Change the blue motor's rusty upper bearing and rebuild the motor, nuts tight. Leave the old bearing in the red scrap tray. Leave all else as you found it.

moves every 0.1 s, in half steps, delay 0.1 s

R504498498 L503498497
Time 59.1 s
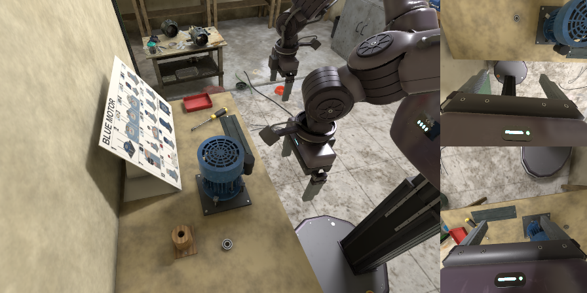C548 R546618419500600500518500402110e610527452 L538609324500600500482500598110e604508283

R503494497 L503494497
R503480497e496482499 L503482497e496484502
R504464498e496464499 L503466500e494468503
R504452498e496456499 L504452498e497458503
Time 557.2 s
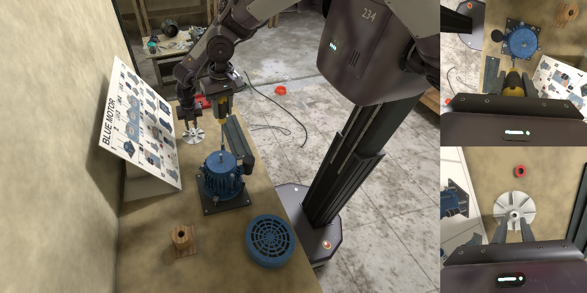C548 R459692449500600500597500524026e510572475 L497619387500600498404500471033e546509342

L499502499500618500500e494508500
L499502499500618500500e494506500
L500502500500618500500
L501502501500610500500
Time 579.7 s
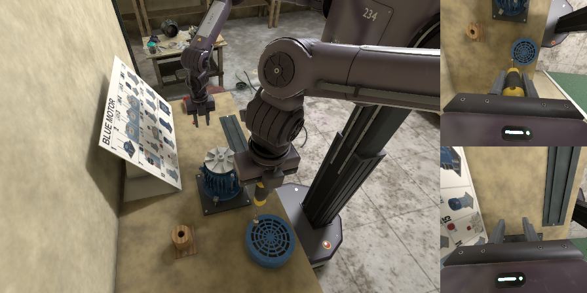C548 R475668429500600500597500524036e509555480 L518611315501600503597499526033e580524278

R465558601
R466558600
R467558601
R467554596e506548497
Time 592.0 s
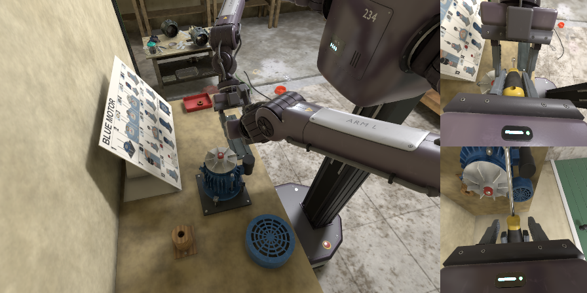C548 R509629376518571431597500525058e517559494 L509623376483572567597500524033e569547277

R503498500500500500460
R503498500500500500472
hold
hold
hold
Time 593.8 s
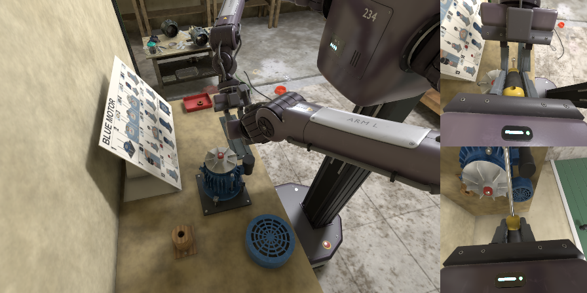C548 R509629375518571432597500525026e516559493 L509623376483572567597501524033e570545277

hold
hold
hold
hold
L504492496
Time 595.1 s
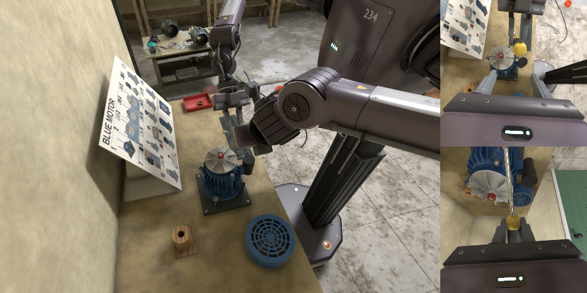C548 R508633381517574435594508533026e518558495 L514611349487585550597500525070e584538272

R477560600512460536500e519486524 L516506372443498485500e478452523
R476566607514454538500e515486519 L515504382447500486500
R477564605514452538500e518494519 L514502398454500487500
R479566607515452536500e515496517 L512500423464500491500
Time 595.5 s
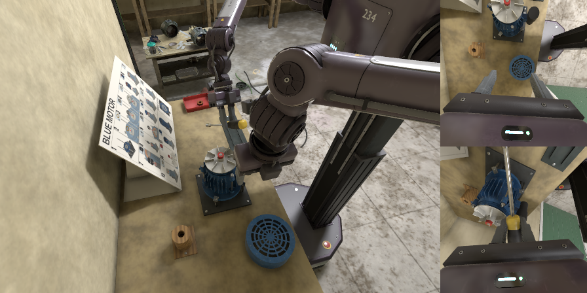C548 R503645400515582445578525558026e522556501 L516613325496598518597500526070e583528275

R479566607515450534500e509496511 L509498450477500495500
R476564607516448532500e507498507 L506500476489500497500
R476564607518448531500e506504505 L503500491
R476562607518446528500e504514504
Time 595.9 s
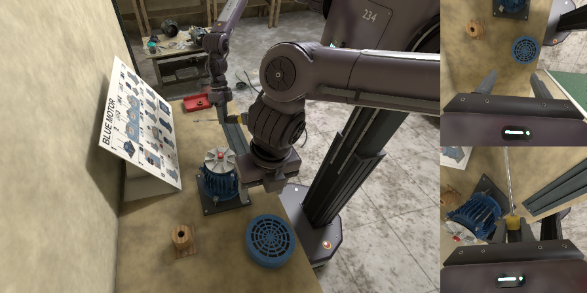C548 R497661426510592461537533587026e525555504 L518613313500600501597500526070e581525277

R476564607518446525500e503520503
R476564607518446522500e506520503
R476562607519444521500e501520499 L503498500
R477562605520442519500e496522493
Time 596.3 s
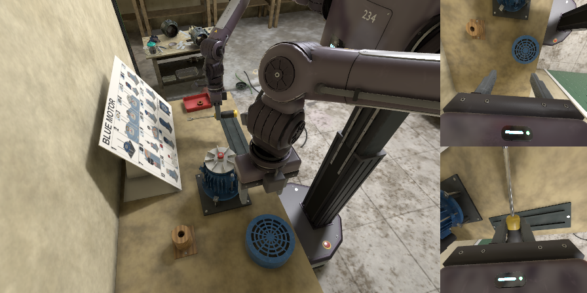C548 R492674447507597475499525597026e527559506 L518613313500600500597500526070e580525278

R477562605520442516500e493524490
R477558602519444512500e495526490
R477554597519448512500e493526487
R484554573514460508500e491532483
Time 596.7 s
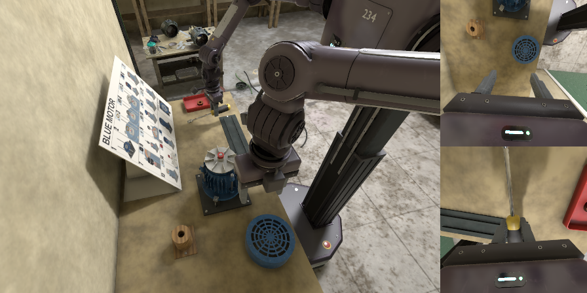C548 R486689473503600493451507587026e527564505 L518613313500600500597500526070e580525278

R491554544510474504500
R496546521506486503500
R502536507
R503526500
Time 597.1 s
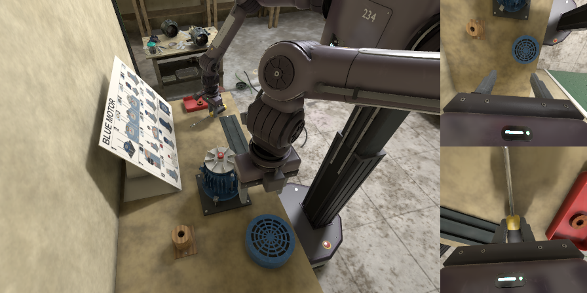C548 R484701482501600500436501577026e525570501 L518613314500600500597500526070e580525278

R501520499
R501512499
hold
hold
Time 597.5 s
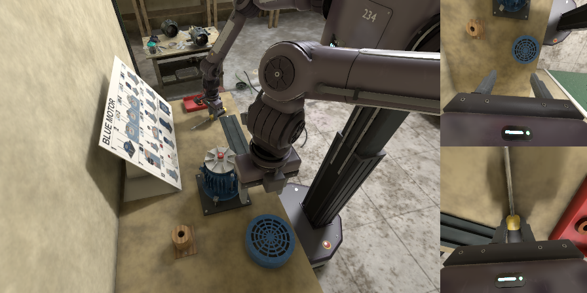C548 R483705482500600500436500577026e524574498 L518613313500600500597500526070e580525278

hold
hold
R504500498
hold
hold
R503498500
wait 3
R501498499500500500526
hold
hold
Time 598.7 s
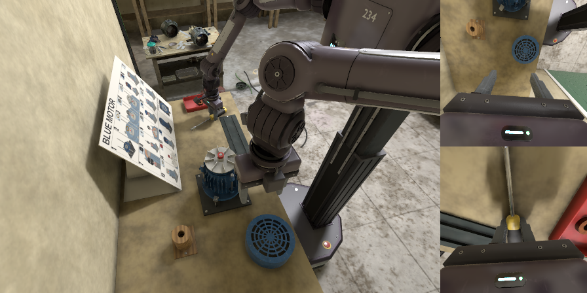C548 R484705482501600500436501577026e524574498 L518613313500600500597500526070e580525278

hold
hold
hold
R503496500
R503488500
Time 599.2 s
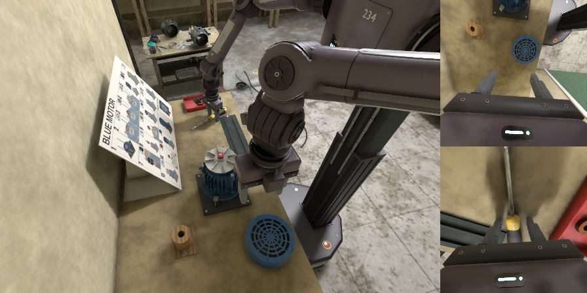C548 R484705482501600500436501577052e524574498 L518613313500600500597500526070e580525278

R504474498
R504450496500504500500
R503428491501510501518
R504416476500532500500
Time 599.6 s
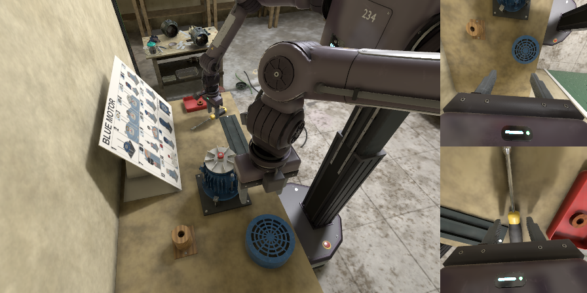C548 R484697481501600500438500579052e525570502 L518613313500600500597500526070e580525278

R504412455500554500500
R505412442500568500500
R505414436500576500500
R507416435499580499500
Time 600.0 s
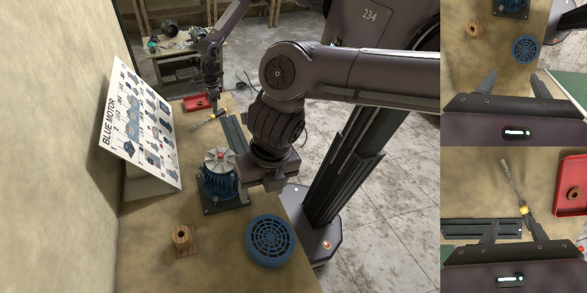C548 R485678471500600500475500597067e530563508 L518613313500600500597500526070e580525278

R507416435499580499500e488484492
R507416435500578497500e481478488
R505414433501578499500e477486481
R507414435501578499500e478486482
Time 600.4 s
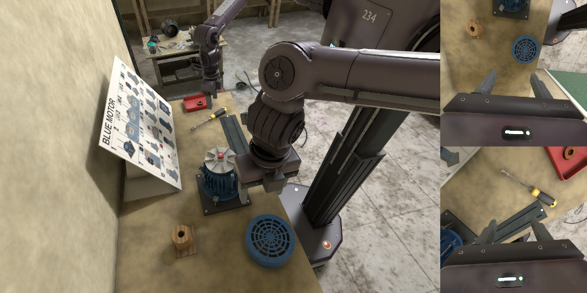C548 R485660457500600500535500594070e529558508 L518613313500600500597500526070e580525278

R508416436499578499500
R507418438499578499500e468472473
R507420438500574500500e464454463 Le496500502
R506430447501564499500e468446464
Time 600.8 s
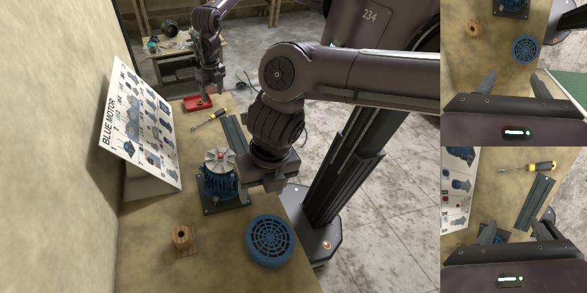C548 R486642443499600499581501559070e525554504 L518613313500600500597500526070e580525278

R506444459500552497500e475450465
R505462472499536499500e484464474
R504478484500522500500
R503490494500512500500
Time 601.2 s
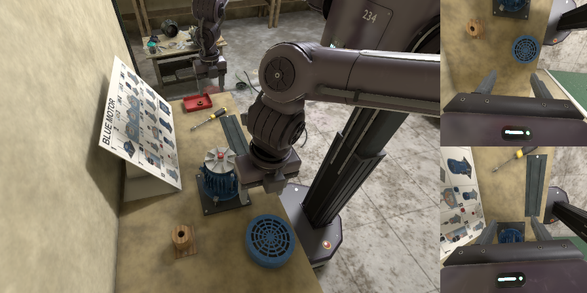C548 R486632435500600500595500530070e520544498 L518613313500600500597500526070e580525278

hold
hold
hold
R503498500 B500501500
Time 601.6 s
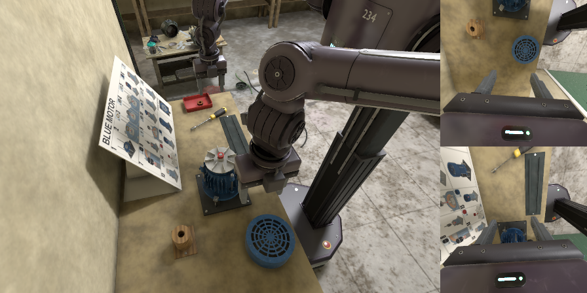C548 R486630434500600500597500525070e520543497 L518613313500600500597500526070e580525278

B501509500
B502523500
B502535499
B502541499
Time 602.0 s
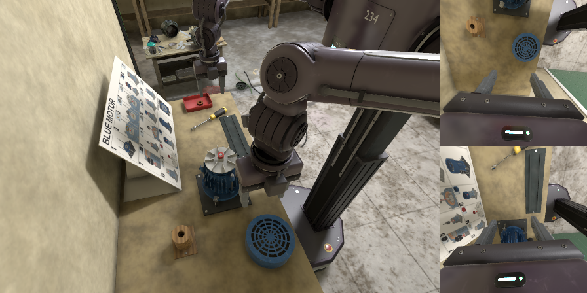C548 R487631430500600499597500525070e521543493 L518612309500600499597500525070e581525273

B503540500
B502531500
B501515500
hold
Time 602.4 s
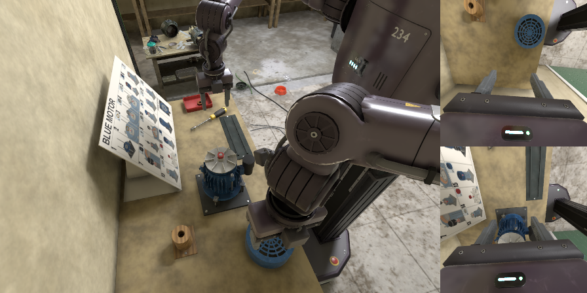C548 R491630412500600501597500525070e524543477 L522613290500600501597500526070e584525257

hold
hold
hold
hold
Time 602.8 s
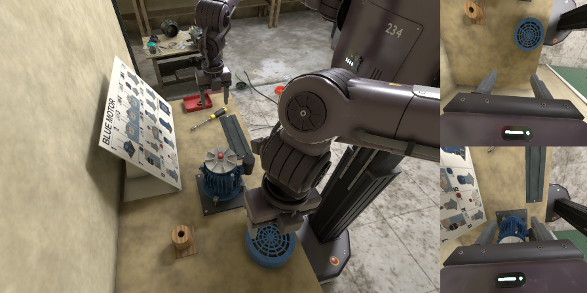C548 R490631416500600499597500524070e525543477 L521612295500600499597500525070e583525257

hold
hold
hold
hold
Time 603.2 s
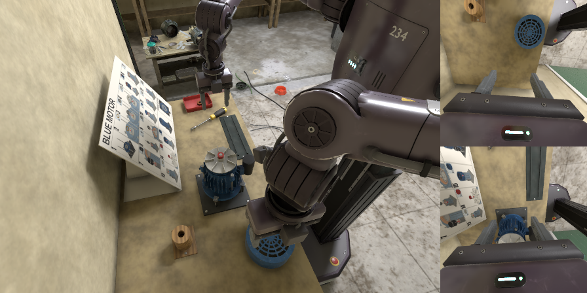C548 R491630412500600500597500525070e524543476 L522613291500600501597500526070e584525256

R508504494e491492486 L504508507
R516506474e484484474 L510524504
R530512445e475474460 L518550501
R540518422e464480439 L524572501
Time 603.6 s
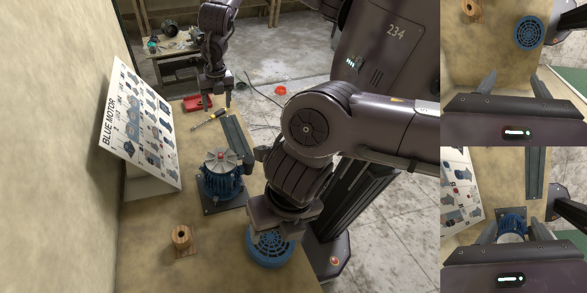C548 R492631411500600500597500525070e523541474 L522615293500600500597500525070e584526256

R550524407e457496426 L531592505
R557528399e455510414 L533602509e486552489
R557530397e456516404 L534606513e488568486
R558530398e463520396 L536606512e494584486
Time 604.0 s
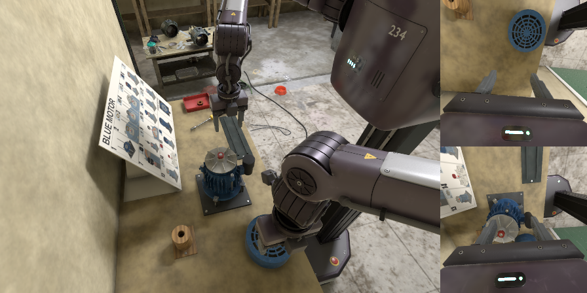C548 R502637392500600500597500525070e514540459 L528634294500600500597500526070e582534254

R557528397e472524393 L534606510e494580492
R559530396e480528390 L534606510e490566499
R555538401e490534391 L531592510e496558502
R550554409e498542394 L527578509e496550502
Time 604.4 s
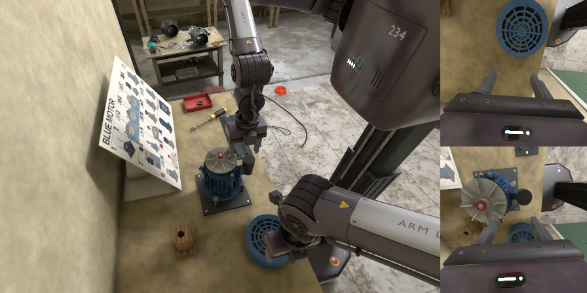C548 R515645366500600500597500525070e508545436 L536661296501600500597499526070e581551252

R545572424 L519554507
R536586435e513574419 L512530508
R531586447 L506512505
R528576455
